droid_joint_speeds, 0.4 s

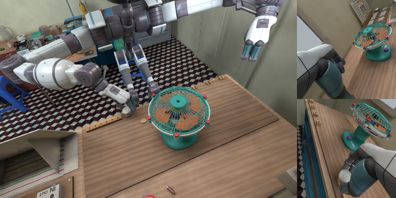R joints 126 70 -88 129 81 -55 17, 622 -195 869, 0 0 -100, 71 70 0, 38, tips 22 28 153, 34 86 154, 9 86 155. L joints 147 67 -95 98 111 -57 -15, 783 320 1061, 12 -12 -99, -70 70 -17, 44, tips 22 14 152, 30 -52 79, 7 -50 80. Torso joints 276. Base. Camera 1143 -180 1454, -67 14 -73, 35 93 -13

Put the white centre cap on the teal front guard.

[0.18, -0.10, -0.02, -0.06, 0.10, -0.07, 0.05, 0.81, 0.000, 0.000, 0.000, 0.000, 0.000, 0.000, 0.000, 0.000, 0.000, 0.01, 0.00, 0.01, 0.00, 0.00, -0.01, 0.00, 0.72, 0.000, -0.038, 0.004, -0.008, -0.064, 0.158, 0.003, -0.013, 0.033, -0.007, 0.000, 0.000, 0.000]
